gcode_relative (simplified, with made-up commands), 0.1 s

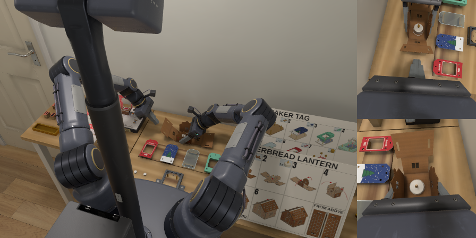R 569 30 19, -5 64 -76, 100 7 0, 77. L 558 170 81, 5 -54 -84, -100 -8 0, 0. Base. Camera -309 -215 974, 70 22 -68, 30 -95 0

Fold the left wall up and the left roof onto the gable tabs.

T1 G91 G1 X0.0 Y0.0 Z0.0 A0.0 B0.0 C0.0 S75.5
T2 G91 G1 X0.5 Y-2.2 Z-2.9
